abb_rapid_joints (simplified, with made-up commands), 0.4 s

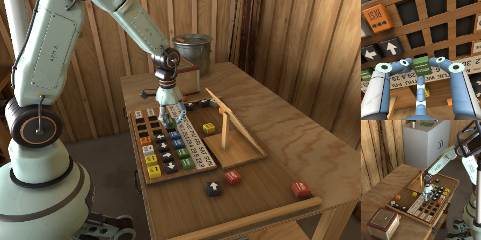R joints -21 14 119 -5 37 -20, 361 148 77, 0 1 -100, 71 71 0, 40, tips 0 -28 147, 24 14 146, -24 14 147. Torso joints 211. Base. Camera 200 -645 586, 21 82 -53, 96 -27 -4
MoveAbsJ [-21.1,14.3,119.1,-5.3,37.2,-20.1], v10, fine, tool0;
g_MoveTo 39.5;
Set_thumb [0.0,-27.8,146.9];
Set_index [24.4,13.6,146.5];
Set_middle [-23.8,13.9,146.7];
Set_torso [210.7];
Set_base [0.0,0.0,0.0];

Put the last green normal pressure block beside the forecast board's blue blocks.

MoveAbsJ [-20.9,14.8,119.3,-5.2,36.5,-19.6], v10, fine, tool0;
g_MoveTo 24.4;
Set_thumb [0.0,-23.4,145.5];
Set_index [20.0,10.0,144.6];
Set_middle [-18.4,10.3,144.6];
Set_base [-0.2,0.0,0.0];
